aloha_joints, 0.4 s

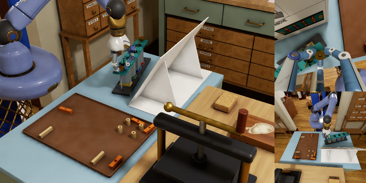R joints -73 54 -76 100 55 72 122, 486 191 931, 1 -1 -100, -75 -66 0, 24, tips 0 -20 146, 17 10 146, -17 10 146. Torso joints 506. Base. Camera 1264 -801 1660, -48 68 -56, 83 56 -3
[-1.279, 0.935, -1.324, 1.748, 0.953, 1.261, 2.126, 0.17, 0.000, -0.020, 0.146, 0.017, 0.010, 0.146, -0.017, 0.010, 0.146, 0.506, 0.000, 0.000, 0.000]

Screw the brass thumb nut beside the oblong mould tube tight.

[-1.281, 0.947, -1.336, 1.744, 0.964, 1.275, 2.242, 0.19, 0.000, -0.023, 0.146, 0.018, 0.010, 0.146, -0.018, 0.010, 0.146, 0.506, 0.000, 0.000, 0.000]
